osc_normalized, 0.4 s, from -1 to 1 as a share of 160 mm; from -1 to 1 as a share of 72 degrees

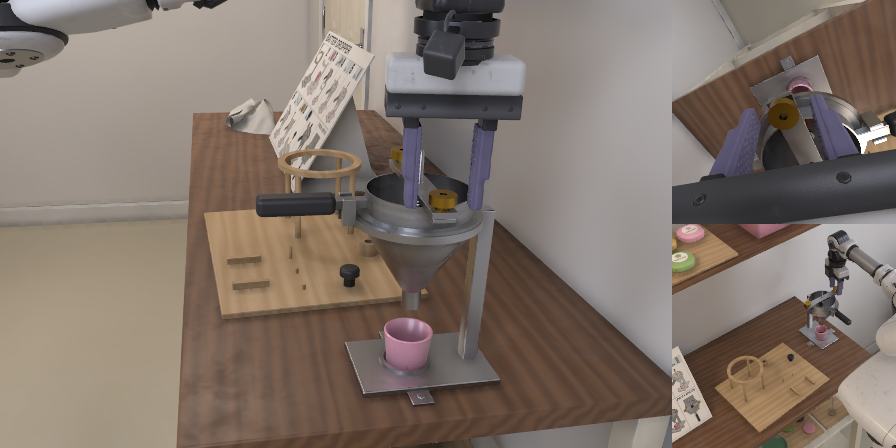R 764 -321 235, 1 -1 -100, -97 24 -1, 46. Camera 554 -842 429, 19 90 -38, 98 -20 2

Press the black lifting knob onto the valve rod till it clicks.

[-0.002, 0.027, 0.049, 0.000, 0.000, 0.000, 0.16]
